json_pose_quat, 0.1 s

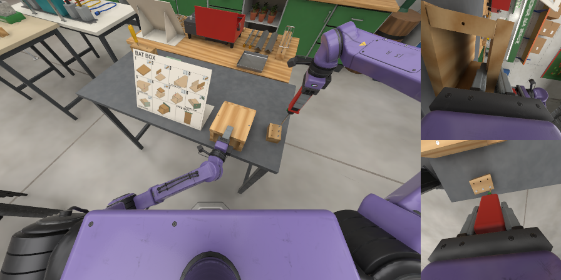R 533 -358 225, -2 -4 -100, 92 -40 0, 46. L 474 -89 97, 91 -41 0, 0 0 100, 22. Base. Head 0 60. Camera 117 -1 636, 50 0 -87, 0 -100 0
{"right": {"position": [0.533, -0.358, 0.225], "rotation": [0.012, 0.835, 0.549, -0.019], "gripper": 0.046}, "left": {"position": [0.474, -0.089, 0.097], "rotation": [0.593, 0.594, 0.385, 0.384], "gripper": 0.022}, "base": [0.000, 0.000, 0.000], "head": [-0.001, 1.052]}

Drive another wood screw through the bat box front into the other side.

{"right": {"position": [0.533, -0.357, 0.226], "rotation": [0.013, 0.835, 0.549, -0.019], "gripper": 0.036}, "left": {"position": [0.474, -0.089, 0.096], "rotation": [0.592, 0.594, 0.385, 0.384], "gripper": 0.000}}
